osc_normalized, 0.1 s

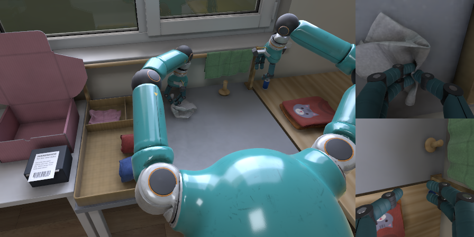R 584 -269 201, 34 -1 -94, 94 -2 34, 39, tips 0 -29 146, 12 28 147, -12 27 147. L 661 96 44, 0 20 -98, -1 98 20, 0, tips 0 6 143, 12 -7 145, -12 -7 146. Base. Camera -226 253 721, 74 -15 -65, -20 -98 0

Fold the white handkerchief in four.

[0.000, 0.000, 0.000, 0.000, 0.000, 0.000, 0.38, 0.000, 0.000, 0.000, 0.000, 0.000, 0.000, 0.000, 0.000, 0.000, 0.002, 0.047, -0.016, 0.018, -0.004, 0.002, 1.00, 0.000, 0.000, 0.000, 0.000, 0.000, 0.000, 0.000, 0.000, 0.000, 0.000, 0.000, 0.000]
